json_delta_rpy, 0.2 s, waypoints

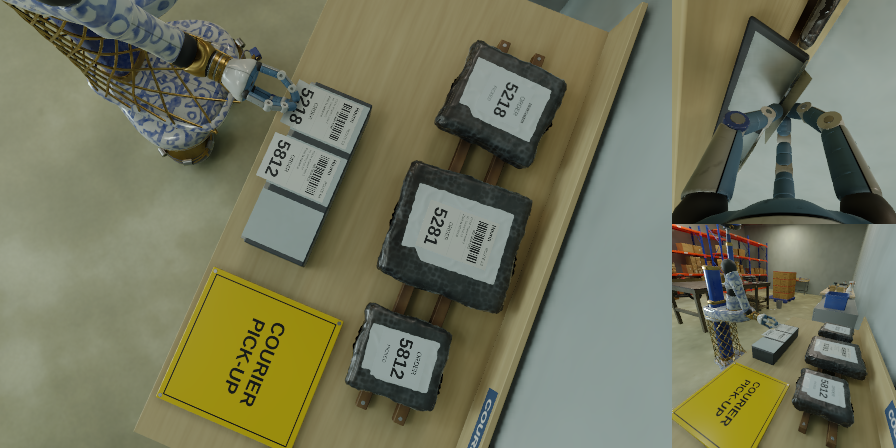R 576 -148 924, 99 -3 -17, 17 -1 99, 5, tips 0 -10 147, 9 5 147, -9 5 148. Base. Camera 798 -484 1962, -3 12 -99, 93 36 1

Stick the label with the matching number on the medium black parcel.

{"arm": {"position": {"x": 0.1, "y": 0.0, "z": 0.0}, "grip": 0.00, "thumb": {"thumb_x": 0.0, "thumb_y": 5.4, "thumb_z": 0.1}, "index": {"index_x": -4.9, "index_y": -2.9, "index_z": -0.5}, "middle": {"middle_x": 4.8, "middle_y": -2.5, "middle_z": -1.2}}, "base": {"forward": 0.1, "left": 0.0, "turn_left": 0.0}}
